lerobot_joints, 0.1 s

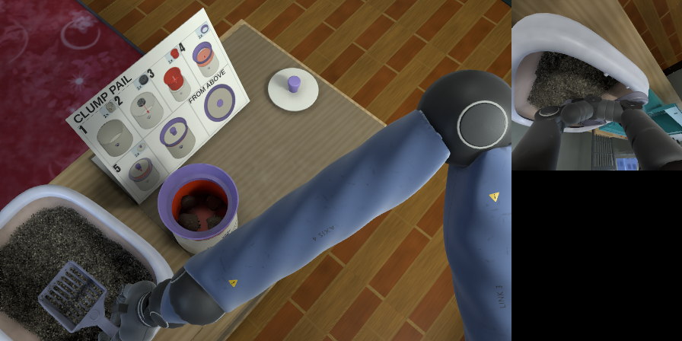R joints 129 22 -120 122 -36 -2 54, 706 115 181, 36 44 -82, -73 68 4, 0, tips 0 -2 164, 15 -26 118, -15 32 178. Torso joints 531. Base. Camera 444 -28 1173, 30 -26 -92, -65 -76 0
{"j1.pos": 129.4, "j2.pos": 22.2, "j3.pos": -120.1, "j4.pos": 121.5, "j5.pos": -36.3, "j6.pos": -2.1, "j7.pos": 54.3, "grip.pos": 0, "thumb_x.pos": 0.0, "thumb_y.pos": -2.2, "thumb_z.pos": 164.2, "index_x.pos": 15.2, "index_y.pos": -26.3, "index_z.pos": 118.5, "middle_x.pos": -15.2, "middle_y.pos": 32.2, "middle_z.pos": 178.3, "t1.pos": 531.2, "forward.pos": 0.0, "left.pos": 0.0, "turn_left.pos": 0.0}

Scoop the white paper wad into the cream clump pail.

{"j1.pos": 129.4, "j2.pos": 22.2, "j3.pos": -120.1, "j4.pos": 121.6, "j5.pos": -36.3, "j6.pos": -2.1, "j7.pos": 54.3, "grip.pos": 0, "thumb_x.pos": 0.0, "thumb_y.pos": 2.8, "thumb_z.pos": 162.0, "index_x.pos": 15.2, "index_y.pos": -26.2, "index_z.pos": 118.4, "middle_x.pos": -15.2, "middle_y.pos": 16.5, "middle_z.pos": 173.2, "t1.pos": 531.2, "forward.pos": 0.0, "left.pos": 0.2, "turn_left.pos": 0.0}
